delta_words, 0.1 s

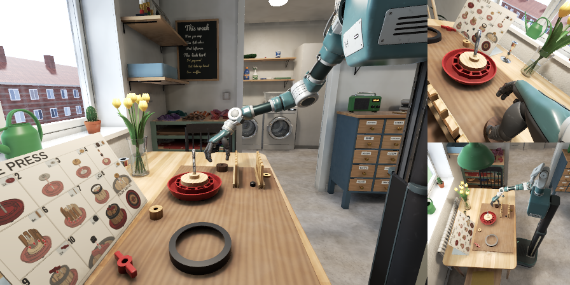R 19 304 909, 5 97 -22, -97 -2 -26, 66, tips 15 6 124, 24 88 125, 6 88 125, -10 40 66, -21 39 60. Base. Camera 1136, 0 24 97, 100 1 0

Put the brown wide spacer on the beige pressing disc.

R right 16 down 5 away 28 tipaway 1 ccw 7 close 1t500500500i500500500m500499500r500500500l500500500
